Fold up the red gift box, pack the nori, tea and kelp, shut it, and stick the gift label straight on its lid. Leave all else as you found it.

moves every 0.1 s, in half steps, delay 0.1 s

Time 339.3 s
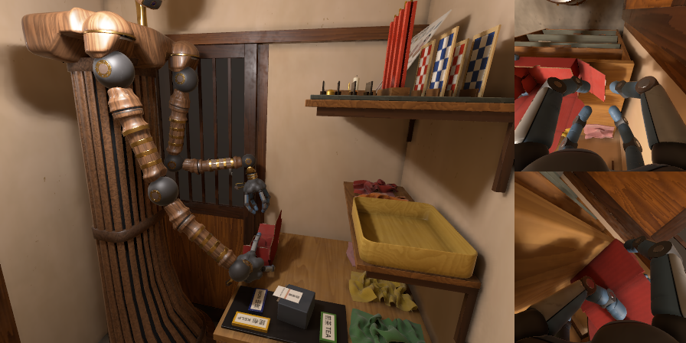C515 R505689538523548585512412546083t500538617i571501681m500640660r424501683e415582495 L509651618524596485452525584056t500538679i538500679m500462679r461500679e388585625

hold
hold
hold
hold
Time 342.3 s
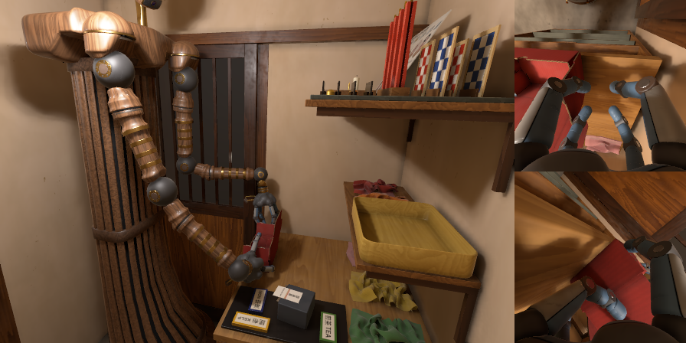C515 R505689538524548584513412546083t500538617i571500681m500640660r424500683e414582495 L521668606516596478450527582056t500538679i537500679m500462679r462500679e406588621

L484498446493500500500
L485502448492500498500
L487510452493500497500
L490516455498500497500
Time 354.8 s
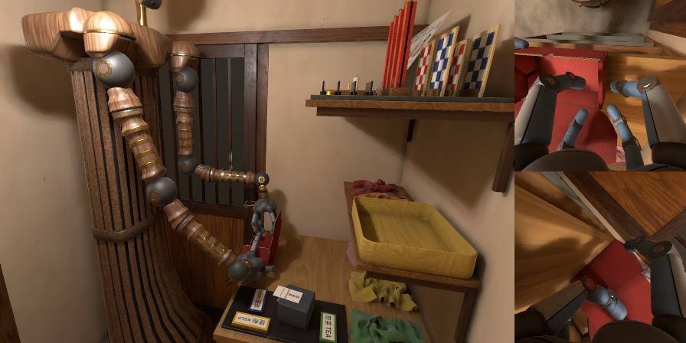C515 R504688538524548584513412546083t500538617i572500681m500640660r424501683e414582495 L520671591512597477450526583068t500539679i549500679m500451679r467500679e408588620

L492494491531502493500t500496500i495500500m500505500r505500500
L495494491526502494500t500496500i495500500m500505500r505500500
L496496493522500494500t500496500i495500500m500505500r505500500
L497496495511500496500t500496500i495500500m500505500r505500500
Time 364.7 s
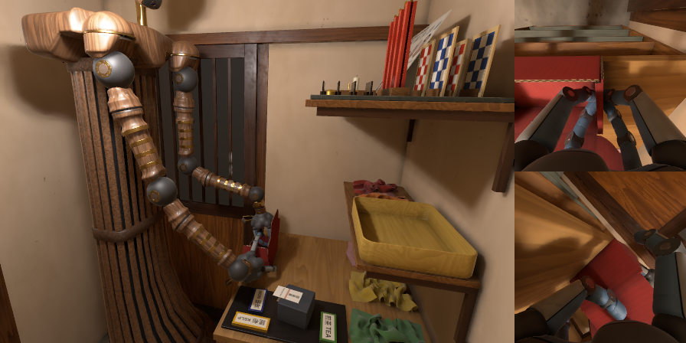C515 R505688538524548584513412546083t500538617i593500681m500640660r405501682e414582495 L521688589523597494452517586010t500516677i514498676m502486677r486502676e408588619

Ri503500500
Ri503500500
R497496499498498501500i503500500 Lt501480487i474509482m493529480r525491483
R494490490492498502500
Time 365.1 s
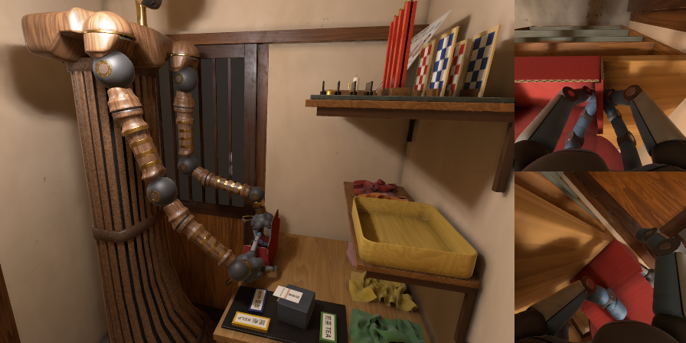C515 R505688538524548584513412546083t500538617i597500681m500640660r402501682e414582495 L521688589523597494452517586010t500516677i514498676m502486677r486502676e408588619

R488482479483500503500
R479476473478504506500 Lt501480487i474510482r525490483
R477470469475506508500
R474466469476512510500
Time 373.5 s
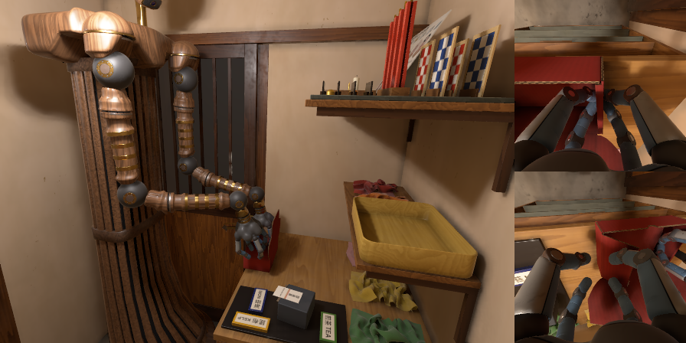C515 R504668535527595515584469545056t500462679i536499678m500538679r462500679e383588503 L521688589523597494452517586010t500516677i514499677m501486677r485502677e409588619

R511532526492502495500 Lt503479486
R509538515486502497500i504502502 Lt503479486
R509542507486500499500i505503503 Lt503479486
R508542502485500502500i505502503 Lt503479486
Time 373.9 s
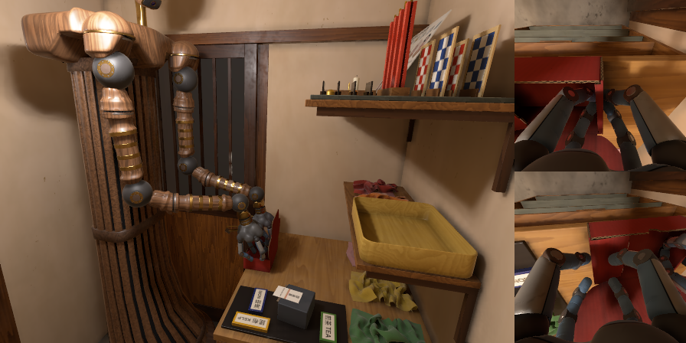C515 R507676541530595508583470547056t500462679i536500678m500538679r462500679e388588504 L521688589523597494452517586010t500516677i514499677m501486677r485502677e409588619

R506542499484500505500i504500502 Lt503479486
R506536499485500506500i503499501 Lt503479486
R503528498486500508500i502498500 Lt503479486
R500514496491500508500i501497500 Lt503479486
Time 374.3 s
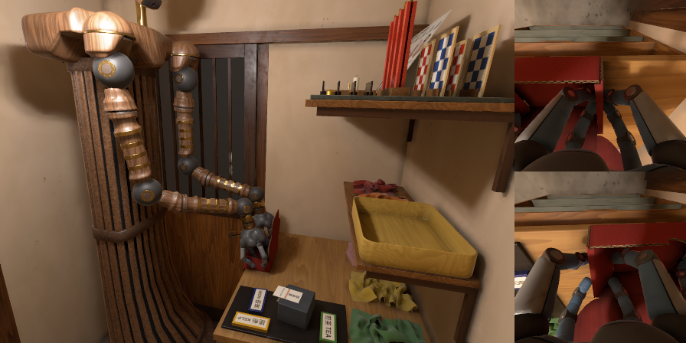C515 R509685541526597498584479550056t500462679i540503680m500538679r462500679e397587505 L521688589523597494452517586010t500516677i514499677m501486677r485502677e409588619

R498502492492500507500i499497500 Lt503479486
R496498493494500506500 Lt503479486
R497496495494500506500i497496499 Lt503479486
R497498495 Lt503479486
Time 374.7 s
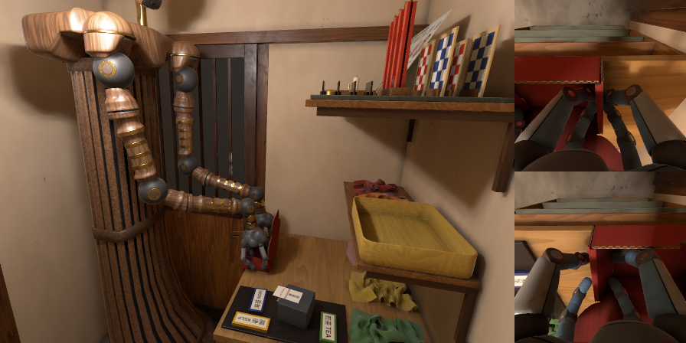C515 R509686539521598492585486550056t500462679i542502680m500538679r462500679e402586506 L521688589523597494452517586010t500516677i514499677m501486677r485502677e408588619

Ri496496498 Lt503479486
Ri495496498 Lt503479486
Lt503479486
Ri495497498 Lt503479486
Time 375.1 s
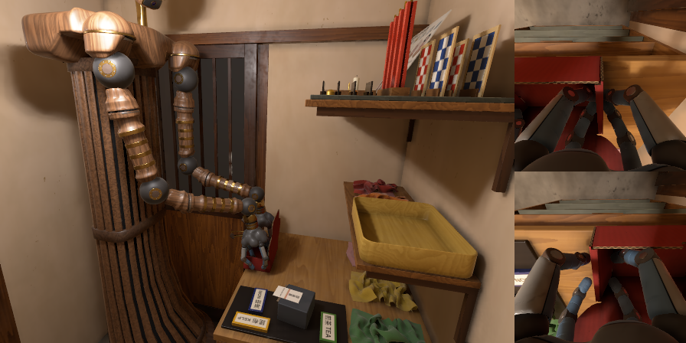C515 R508686539520598491585487551056t500462679i540500679m500538679r462500679e403585506 L521688589523597494452517586010t500516677i514499677m501486677r485502677e408588619

Rt500504500i498499499m500497500r504500500 Lt503479486i476517482m484529478
Rt500506500i499500500m500495500r505500500 Lt503480487i477516484m485528480r523484484
Rr505500500 Lt503481488i478516485m485526481r522484485
Rt500506500m500495500r506500500 Lt503482488i479515485m485526482
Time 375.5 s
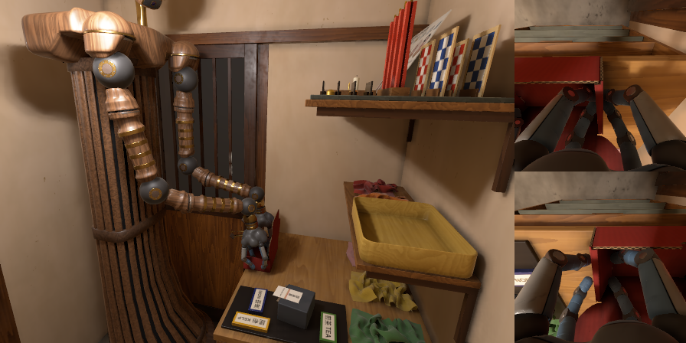C515 R508686539520598491585487551050t500466679i539500679m500536679r465500679e403585506 L521688589523597494452517586010t500516677i514499677m501486677r485502677e408588619

Rt500506500i499500500m500495500r505500500 Lt503482488m486525482r521485486
Rt500506500m499500500r506500500 Lt503482489i479515486m486525483
Rt500506500m500501500r506500500 Lt503482489i480515486r520485487
Rt500506500r506500500 Lt503483489m486524483
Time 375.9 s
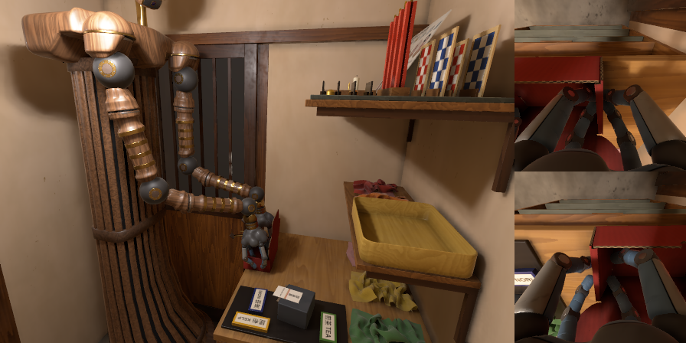C515 R509686539520598491585487551040t500473679i539500679m500532679r471500679e403585506 L521688589523597494452517586010t500516677i514498677m501486677r485502677e408588619

Rt500501500r506500500 Lt503482489
Rr506500499 Lt503482489
Rt500499499r503500499 Lt503483489i480515487
Rt500510496i488499496m499489496r510500495 Lt503483489
Rt500517492i479499491m499479490r520500488 Lt503483489
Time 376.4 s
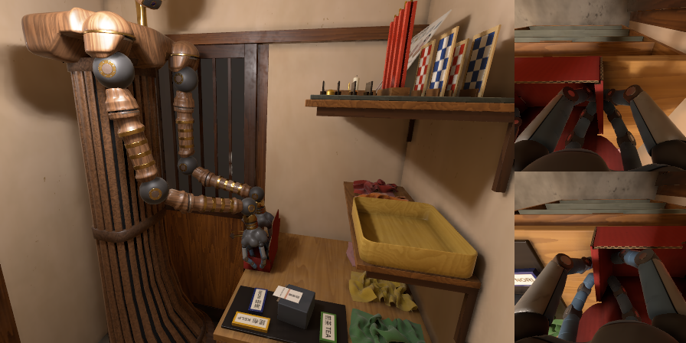C515 R508686539520598491585487551039t500475679i539501679m501534679r477500680e403585506 L521688589523597494452517586010t500516677i514499677m501486677r485502677e408588619

Rt500520490i473499487m499473486r526501484 Lt503483489
Rt500512494i486497494m498484492r516502491 Lt503482489
Rt500514493i490494496m496485493r517503491 Lt503482489
Rt500515492i492493497m494486493r519503489 Lt503482489
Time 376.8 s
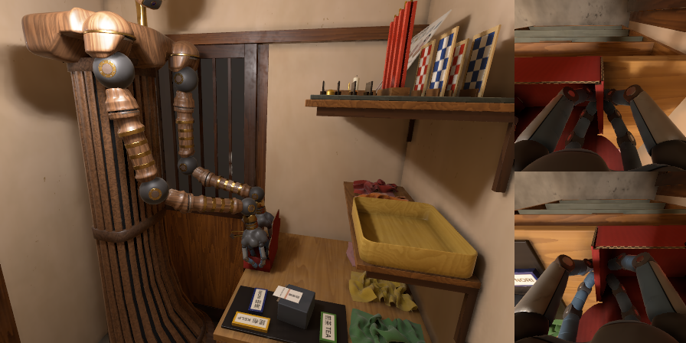C515 R508686539520598491585487551026t500480678i527504675m504525676r482498677e403585506 L521688589523597494452517586011t500516677i514499677m501486677r485502677e408588619

Rt500517490i489492495m493483491r521504486 Lt503482489
Lt503482489m486524484
Rm492484492r521504487 Lt503482489
Ri492494497m493486493 Lt503482489
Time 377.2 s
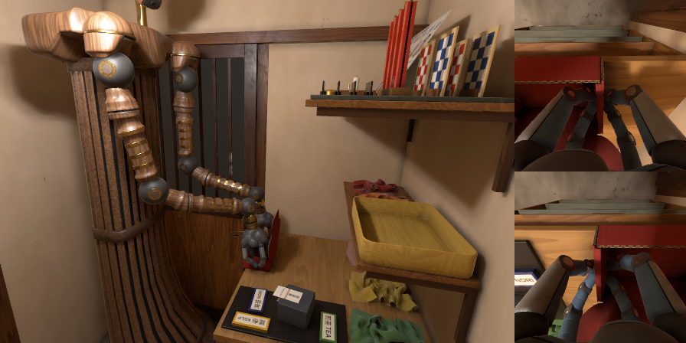C515 R508686539520598492585487551022t500482677i525502674m502523675r484498676e403585506 L521688589523597494452517586011t500516677i514499677m501486677r485502677e408588619

Lt503482489i481514487
Ri496499498m495491495r517502489 Lt503482489
R500496504500500500500 Lt503482489
Lt503482489
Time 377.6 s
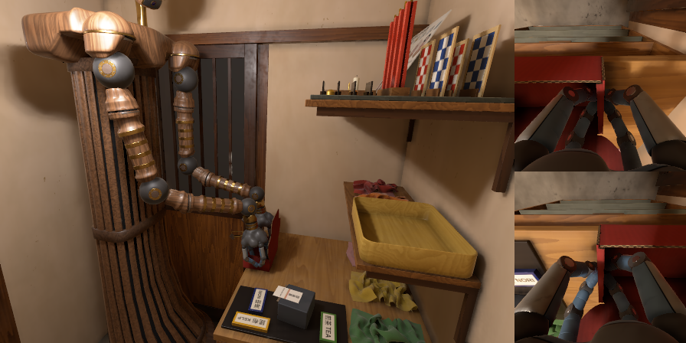C515 R508686538519598491585488551013t500486675i522498673m500519673r487499674e403585506 L521688589523597494452516586011t500517677i514499677m501486678r485502677e408588619

Lt503482489
R499500503502500499500 Lt503482489
R499504503t499512493i497500499m494491495 Lt503482489
R498508501503500498500 Lt503482489
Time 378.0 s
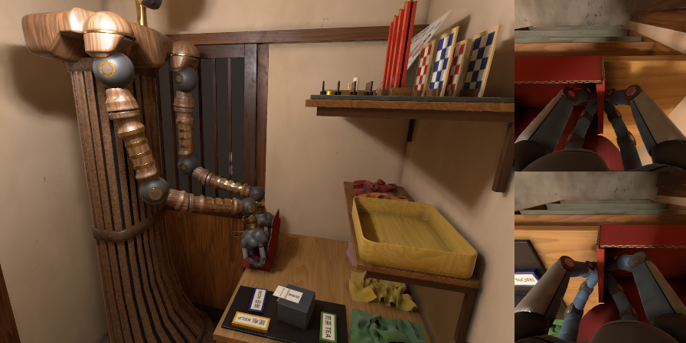C515 R508686538519598491585488551013t500486675i522499673m500519673r487499674e403585506 L521688589523597494452516586011t500517677i514499677m501486678r485502677e408588619

R498508501506500499500t499512493r518501489 Lt503482488
R498510501 Lt503482488
R498512501503500498500 Lt503482488
Lt503482489
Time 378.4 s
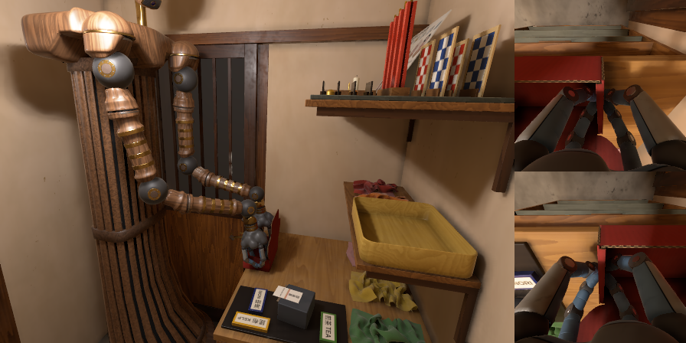C515 R508687538520598494585486551013t500487674i522499673m501519673r488499674e402585506 L521688589523597494452516586011t500516677i514499677m501486678r485502677e409588619

Rt500509495i490500494m499488493r514501491 Lt503482489
Lt503482489
Lt503482489
Ri492499496m498489494 Lt503482488
R497502502 Lt503482488
R497500502 Lt503482488
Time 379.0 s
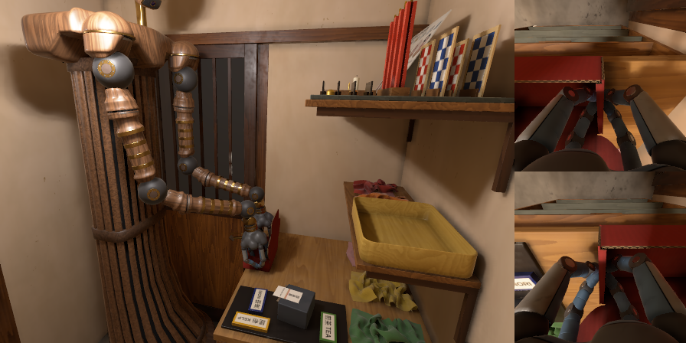C515 R508688538521598494585485550012t500487674i521500672m502519673r489498673e402586506 L521688589523597494452516586011t500517677i514499677m501486678r485502677e409588619

Lt503482489
R498500504t500509494m496489494 Lt503482489
Lt503482489
Lt503482488
R501500502 L499496494t503482488
R512500497 L510496489t503482488
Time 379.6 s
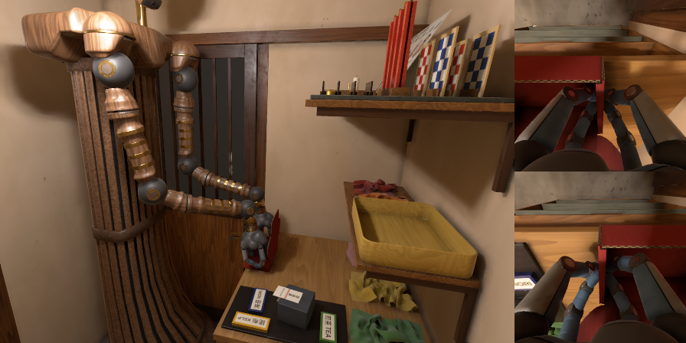C515 R508687538521598494585485550012t500487674i521500672m502519673r489498673e402586506 L521688589523597494452516586011t500517677i514499677m501486678r485502677e408588619

R525498492i493498496r513502491 L523498484t503482488
R538498486 L536498479t503482489
R548498483 L546496475t503482489
R552496481i493497496m495490494 L550494475t503482489
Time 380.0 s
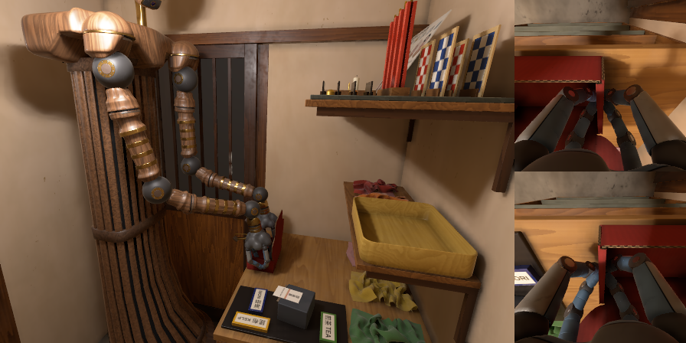C515 R514687535520598494585485550012t500487674i521500672m502519673r489498673e406585506 L527687587523597494452517586011t500516677i514499677m501486678r485502677e413588617

R550496482 L547496474t503482488
R550496482 L546496475t503482488
R546496484 L544494476499498498500t503481488
R538498486 L535498481t503482488
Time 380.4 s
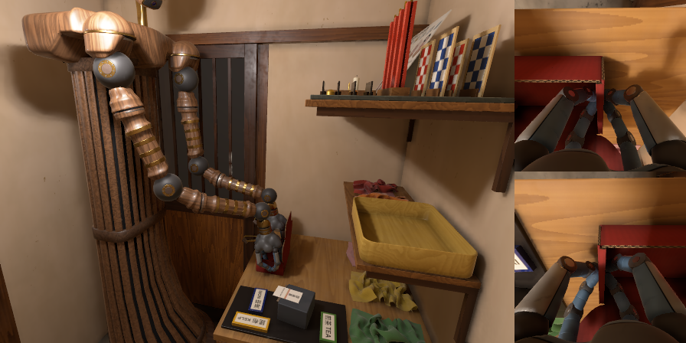C515 R525687531520598494585485550012t500487674i521500672m502519673r489498673e416582506 L538687582523597494452517586011t500516677i514499677m501486678r485502677e424587613

R525500492 L524500486t503482488
R512500497 L510500489t503482488
Lt503481488
Rm494490495r513503492 Lt503481489
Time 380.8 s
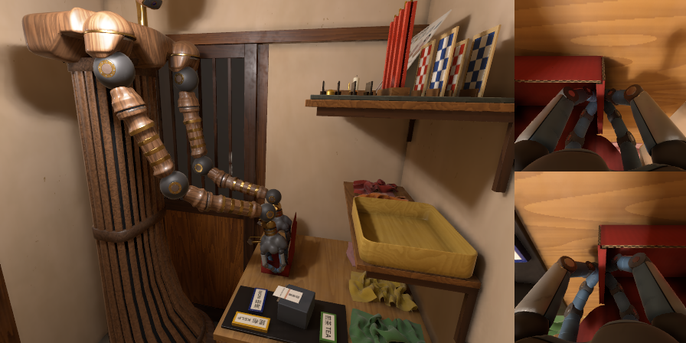C515 R530688529520598494585485550012t500487674i521500672m502519672r489498673e423579506 L543688581524597494452517586011t500517677i514499677m501486678r485502677e430586611

Lt503482489
Lt503481488
R499498503 L500496496t503481488
Rt500510494i494496497e504512500 Lt503481488e503512498
Re499524498 Lt503481488e500524500
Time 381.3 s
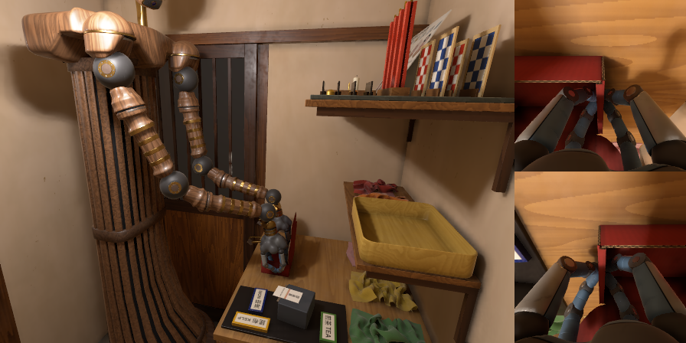C515 R530687529520598494585485550012t500487674i521500672m502519673r489498673e423579506 L543688581524597494452517586011t500516677i514499677m501486678r485502677e430586611

Re496532498 Lt503481488e497530502
Re497534499 L497494495t503481488e496534500
Rm493490494r514503491e496540500 Lt503481488e497538499
Re495542499 Lt503481488e498540501
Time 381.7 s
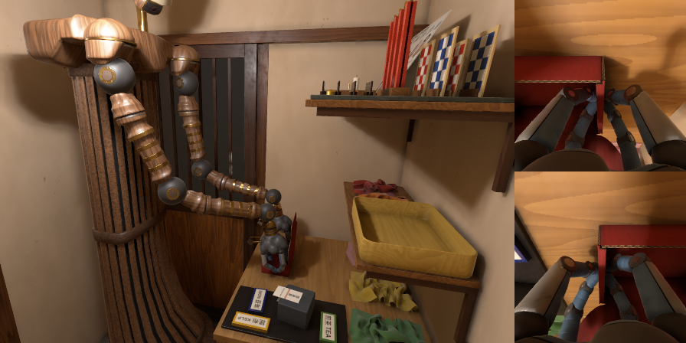C515 R530687529520598494585485550012t500487674i521500672m502519673r489498673e420586505 L543687581524597494452517586011t500516677i514499677m501486678r485502677e429592611

Re497540499 Lt503481488e498540501
Re499538498 L497498495t503481488e500538500
Re502534499 Lt503481488e502536499
R499500503e503530501 Lt503481488e503530498
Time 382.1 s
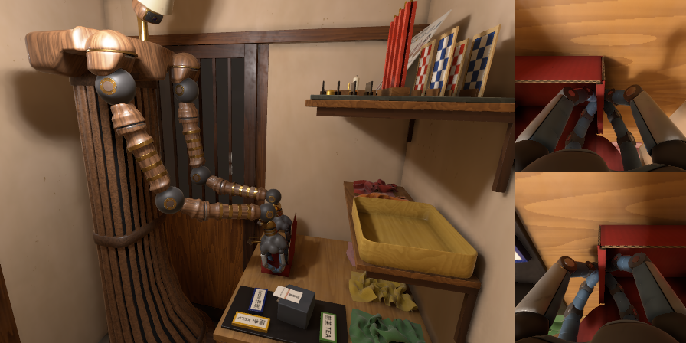C515 R530687529521598494585485551012t500487674i521500672m502519673r489498673e418596505 L543687580524597494452517586011t500516677i514499677m501486678r485502677e427601612

Re505522501 Lt503481488e503522498
Re505514501 L500498496t503481488e506516499
Lt503481488e506508499
Lt503481488
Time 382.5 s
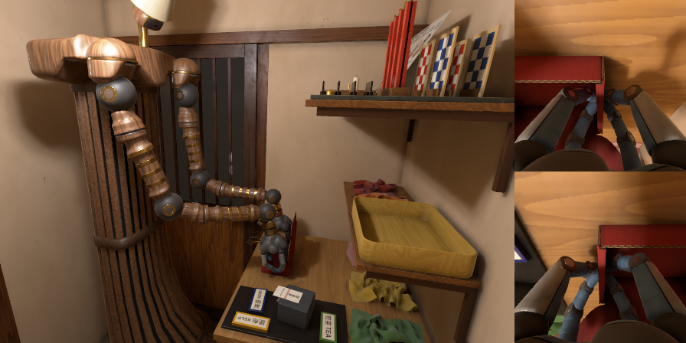C515 R530687529520598494585485550012t500487674i521500672m502519673r489498673e417601505 L543688580524597494452517586011t500516677i514499677m501486678r485502677e426607612

Rm492490494 L497498495t503481488
Lt503481488
Lt503481488
Ri495496497m496491495r513503492 Lt503481488
Rt500504498i498498499m497496498r506501497 Lt503481488
Rt500499500i501500500m499500500r499500500 Lt503481488
Rt500499500m500501500 Lt503481488
Rt500499500i502500500m500502500r498501500 Lt503481488
Rt500498500i502500500m499503500r498501500 Lt503481488
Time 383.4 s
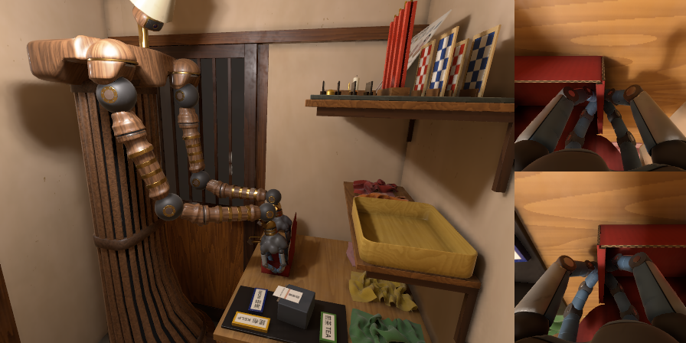C515 R530687529521598494585485550015t500485675i522500673m502520673r487497673e417602505 L543688580524597494452517586011t500516677i514499677m501486678r485502677e426607612

Rt500496500i504500500m499504500r496501500 Lt503481488
Rt500483502i514500504m498515504r481502503 Lt503481488
Rt500476502i522500505m499522505r470503504 Lt503481488
Rt500470502i526500505m499525505r463503504 Lt503482488
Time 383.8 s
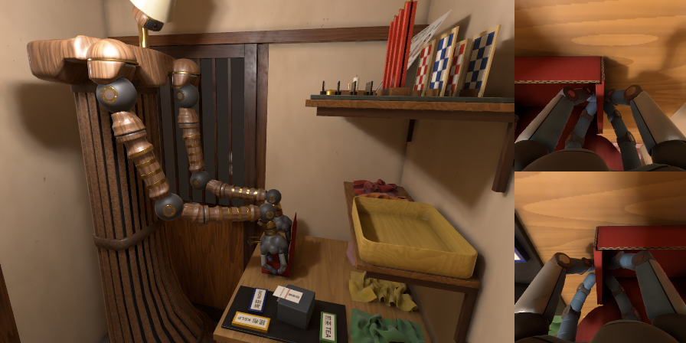C515 R530688530520598494585485550036t500474676i531500675m501529675r476498675e417602505 L543688580524597494452517586011t500516677i514499677m501486678r485502677e426607612

Rt500477502i525500503m499524503r475501503 Lt503482488
Rt500483501i528500501m499526501r483500501 Lt503482488
Rt500491501i525499500m499525500 Lt503482488
Ri522498499m498524499r496500500 Lt503482488
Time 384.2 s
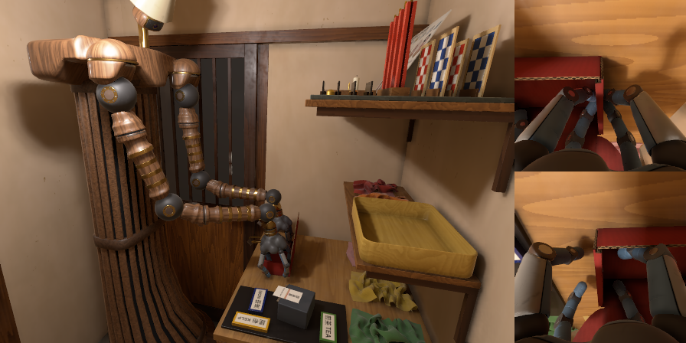C515 R530688529520598495585485550088t500445678i558502679m502552678r445500678e417602505 L543688580524597494452517586010t500516677i514499677m501486678r485502677e426607612

Ri517497499m496521499 Lt503482488
Ri514496499m495520500 Lt503481488
Ri512495499m494519500 Lt503481488
Ri510494499m493519501 Lt503481488
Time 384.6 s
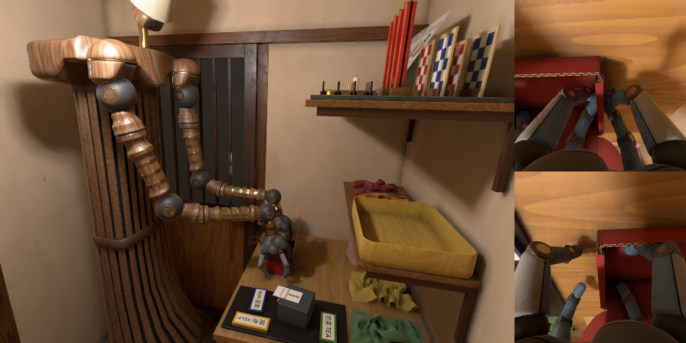C515 R530688529520598495585485550097t500442679i568504679m504559677r443500678e417602504 L543688580524597494451517586010t500517677i514499677m501486677r485502677e426607612

Ri510493499m492520501 Lt503481488
Ri509492499m491520501 Lt503481488
Ri509491500m490520501 Lt503481488
Lt503481488m487523484
Ri509490499m489520500 Lt503481488
Ri509490499m488520500 Lt503481488
Ri509490499m487520500 Lt503481488
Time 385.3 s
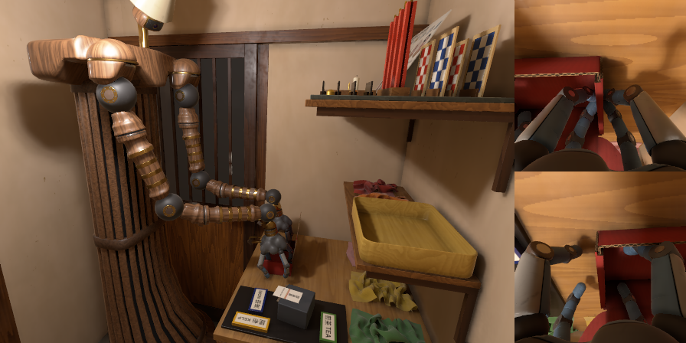C515 R530688529520598495586485550100t500442679i566502679m503562679r443500678e417602505 L543688580524597494451517586010t500516677i514499677m500486677r485502677e426607612

Ri510489499 Lt503481488
Rm486520500 Lt503481488
R497490502m486520499 Lt503481488
R495476503i511489498 Lt503481488
R490460503m486521498 Lt503481488r521485486
R488446503m485521498 Lt503481487
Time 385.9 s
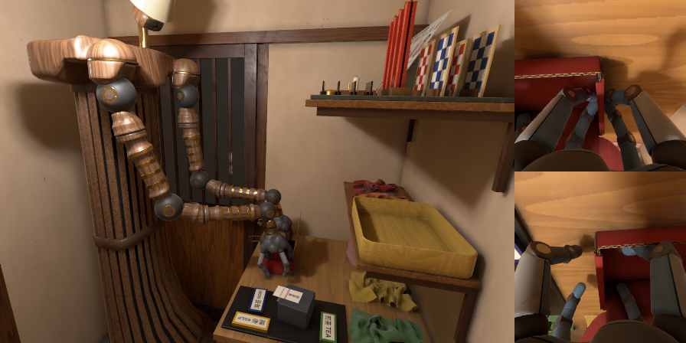C515 R530686529520598495586485549100t500442679i565502679m502561680r443500678e416602505 L543688580524597494451517586010t500516677i514499677m500486677r485502677e426607612

R483438499i512488498 Lt503481488
R478436490502496496500i512488499 Lt503481487m487522485
R462446471506498490500m488515498 Lt503480487
R444460452510500485500i503498500m499500500 Lt503481488
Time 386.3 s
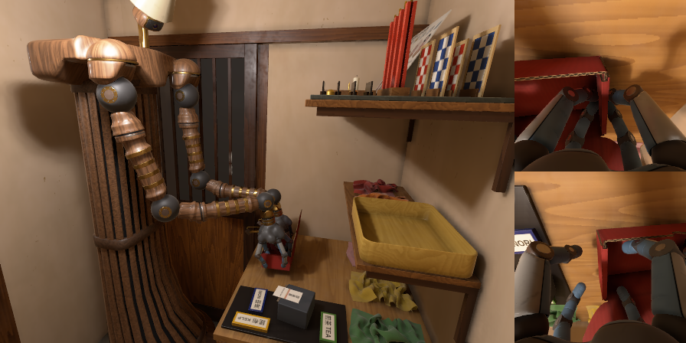C515 R527675530520598494586485550108t500442679i567499678m496570679r443500678e412603504 L543687580524597493452518586011t500517678i514499677m501487677r485503677e426607613

R435470441510500482500i492507501m509484501 Lt503482488
R435474441510500482500i488509501m511481501 Lt503482488
R448482452508502486500i488507501m508483500 Lt503482488
R467488468504502491500i491503500m504490500 Lt503482488
